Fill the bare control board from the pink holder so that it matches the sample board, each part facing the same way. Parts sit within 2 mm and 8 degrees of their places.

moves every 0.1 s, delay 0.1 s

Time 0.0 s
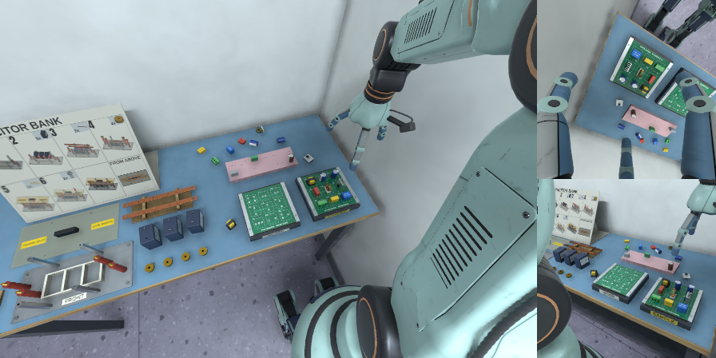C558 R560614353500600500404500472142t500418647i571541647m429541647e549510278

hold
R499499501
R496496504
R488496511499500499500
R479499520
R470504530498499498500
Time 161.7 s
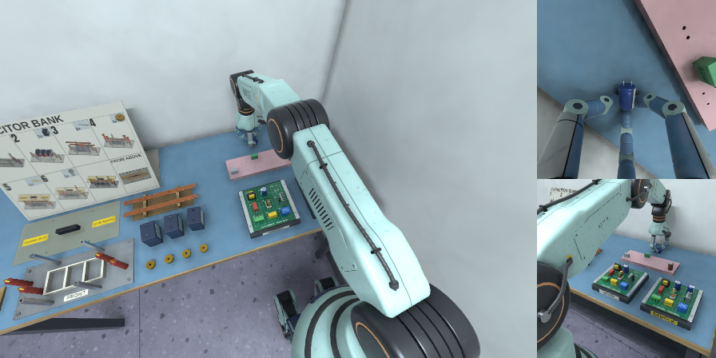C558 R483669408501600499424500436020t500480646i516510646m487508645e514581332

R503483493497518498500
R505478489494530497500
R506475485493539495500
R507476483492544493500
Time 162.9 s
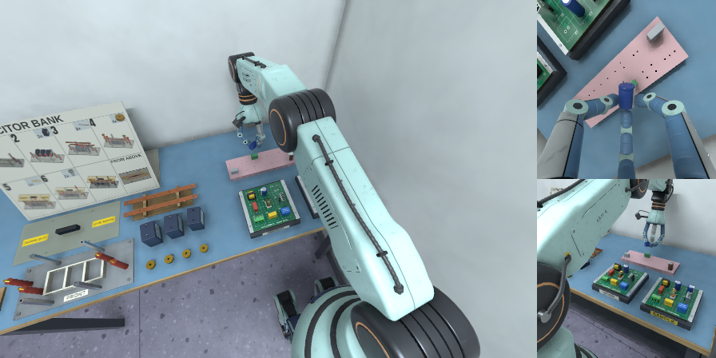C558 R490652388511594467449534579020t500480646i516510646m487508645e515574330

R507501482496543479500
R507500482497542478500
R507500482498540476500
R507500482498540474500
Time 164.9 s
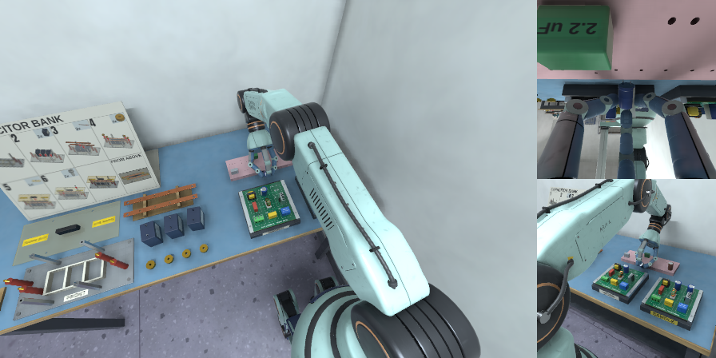C558 R500662361523566428593463495020t500480646i516510646m487508645e516583333

R500503503499500499500
R501504506498500499500i498497499
R500503505498500499500t500502500
R500501503
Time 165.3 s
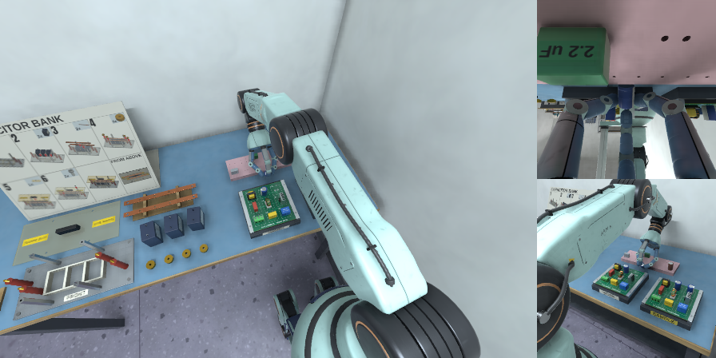C558 R501663362523565427592462496021t500480646i517509646m487508645e516588333

R499500502
R499500502t500503499
R499500502
R500499502
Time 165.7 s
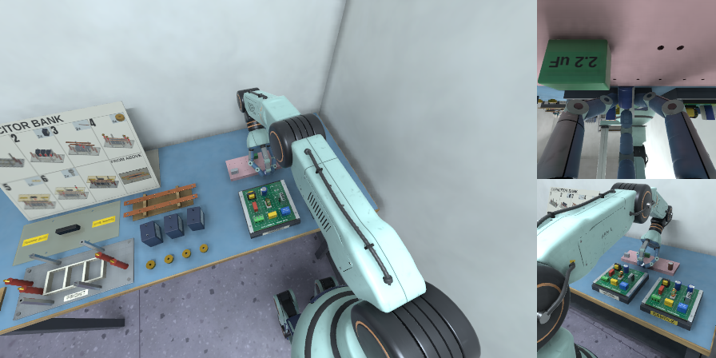C558 R500663363523564427592462496021t500479647i517509646m487508645e515591334

R500497503
R499497503501500500500
R499498501506500502500
R500498499511500504500
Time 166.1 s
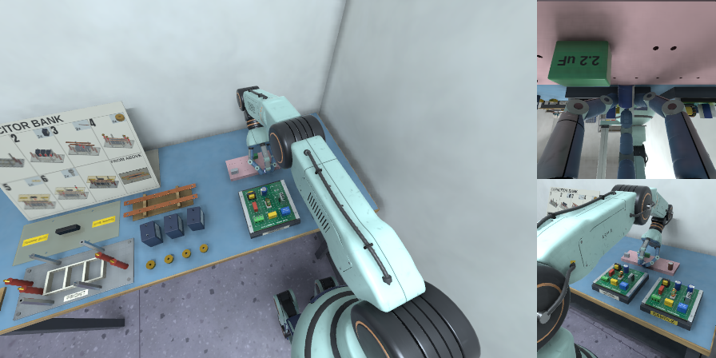C558 R500662364523565428592462495021t500480647i517510646m487508645e515592334

R501498498514500505500
R501498499515500505500
R500498499515500505500
R500498498515500505500
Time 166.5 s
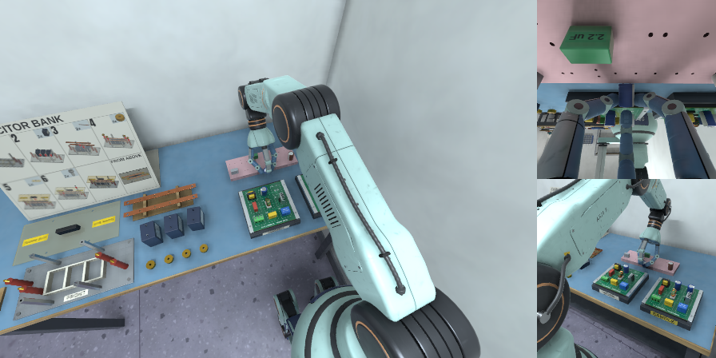C558 R500662364518580443595470489020t500480646i517509646m487508645e517572330

R500498498515500505500
R501498498515500504500
R501499499515501504500
R500499499515500505500
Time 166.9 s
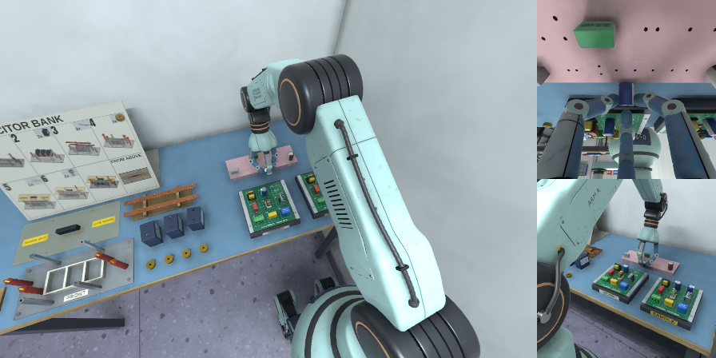C558 R500662364513591462596479483020t500480646i517509646m487508645e519555324

R500499498515500505500
R500499498514500505500
R501500499515500505500
R501500499514500504500i497498499
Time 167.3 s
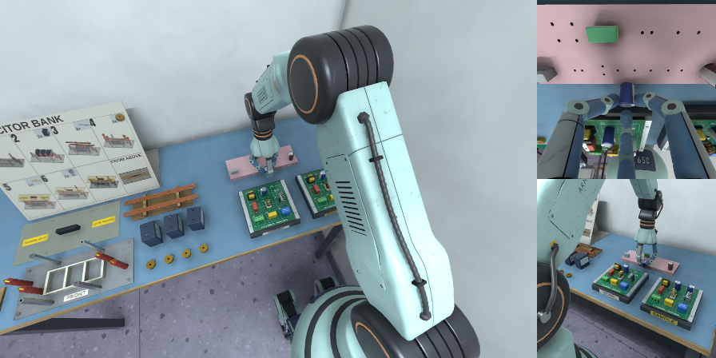C558 R500662364506598483597491480020t500481646i517509646m487508645e522543317

R501499498508500502500
R501498497503500501500
R501498498t500502499i498499499
R500496499
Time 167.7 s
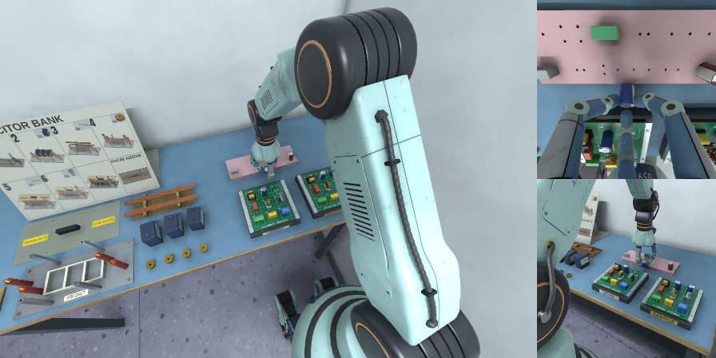C558 R500662363503600493598496479019t500481646i515509646m487508645e523537312

R500492499
R500490499
R501491499
R501494500
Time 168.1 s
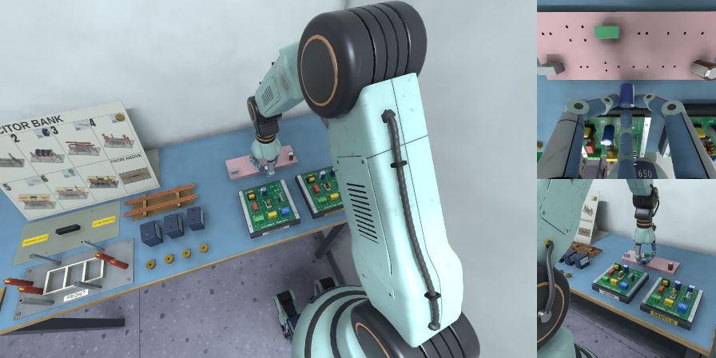C558 R500658363503600493598496479020t500480646i516510646m487508645e524535311

R500497500
hold
hold
Ri498496499
R500499500
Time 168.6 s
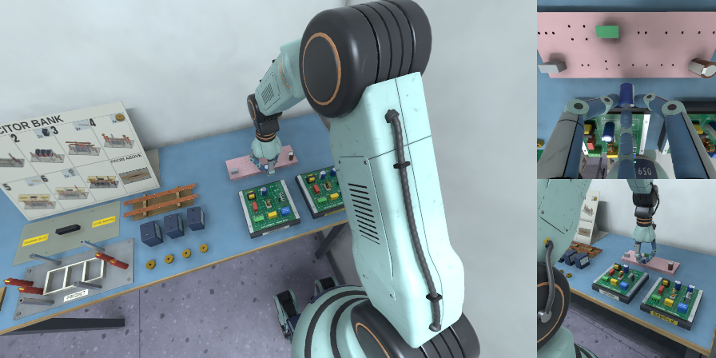C558 R500657362503600493598496479020t500480646i516510646m487508645e524534310

R501496499499500500500
R501492497497501500500
R503489492493502499500
R506487486490502498500
